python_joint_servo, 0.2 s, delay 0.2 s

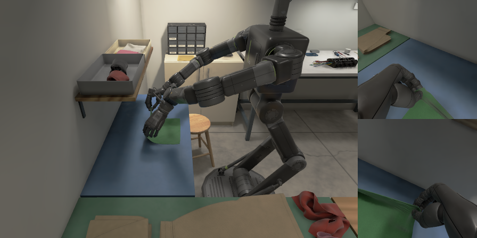R joints 56 32 -80 88 13 -44 85, 583 -74 885, 26 30 -92, 96 0 27, 0, tips 15 43 123, 22 55 125, 4 53 125, -13 50 122, -27 51 109. L joints 80 21 -112 82 41 -74 151, 584 136 875, 34 -23 -91, -46 -89 5, 0, tips 15 -44 123, 21 -56 125, 4 -54 125, -13 -50 121, -28 -51 109. Torso joints 370. Base. Camera 430 1033 1538, -1 -84 -55, -100 1 0
right.servo_j([0.975, 0.562, -1.394, 1.543, 0.224, -0.769, 1.479])
right.gripper.move(0.000)
right.move_thumb(0.015, 0.043, 0.123)
right.move_index(0.022, 0.055, 0.125)
right.move_middle(0.004, 0.053, 0.125)
right.move_ring(-0.013, 0.050, 0.122)
right.move_little(-0.027, 0.051, 0.109)
left.servo_j([1.403, 0.373, -1.960, 1.424, 0.724, -1.289, 2.640])
left.gripper.move(0.000)
left.move_thumb(0.015, -0.044, 0.123)
left.move_index(0.021, -0.056, 0.125)
left.move_middle(0.004, -0.054, 0.125)
left.move_ring(-0.013, -0.050, 0.121)
left.move_little(-0.028, -0.051, 0.109)
torso.move(0.370)
base.move(0.000, 0.000, 0.000)

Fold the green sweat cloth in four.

right.servo_j([0.951, 0.588, -1.381, 1.614, 0.181, -0.814, 1.501])
right.move_thumb(0.016, 0.053, 0.119)
right.move_index(0.021, 0.047, 0.122)
right.move_middle(0.005, 0.050, 0.124)
right.move_ring(-0.013, 0.050, 0.121)
left.servo_j([1.415, 0.397, -1.955, 1.499, 0.717, -1.332, 2.666])
left.move_thumb(0.017, -0.054, 0.119)
left.move_index(0.021, -0.048, 0.123)
left.move_middle(0.005, -0.051, 0.124)
